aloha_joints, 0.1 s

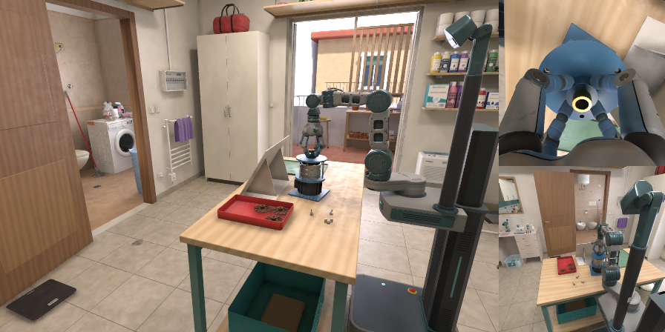R joints -29 37 -2 100 0 82 19, 520 35 227, 0 0 -100, 89 -45 0, 41, tips 0 -29 157, 30 0 157, 0 31 157, -31 0 157. Torso joints 581. Base. Camera 291 1435 585, 36 -88 -29, -93 -38 -1
[-0.501, 0.643, -0.027, 1.746, 0.001, 1.424, 0.324, 0.26, 0.000, -0.029, 0.157, 0.030, 0.000, 0.157, 0.000, 0.031, 0.157, -0.031, 0.000, 0.157, 0.581, 0.000, 0.000, 0.000]

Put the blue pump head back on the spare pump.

[-0.503, 0.645, -0.027, 1.759, 0.002, 1.409, 0.322, 0.16, 0.000, -0.001, 0.142, -0.011, 0.001, 0.131, -0.001, -0.012, 0.129, 0.012, 0.000, 0.131, 0.581, 0.000, 0.000, 0.000]
